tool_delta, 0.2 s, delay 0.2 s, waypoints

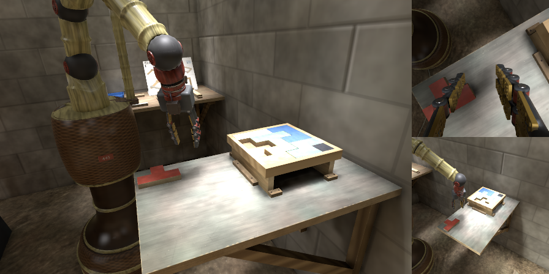R -81 290 671, 7 95 30, 99 -2 -16, 53. Camera 411, -2 40 92, 100 6 0

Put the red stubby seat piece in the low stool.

R467409531510470453500
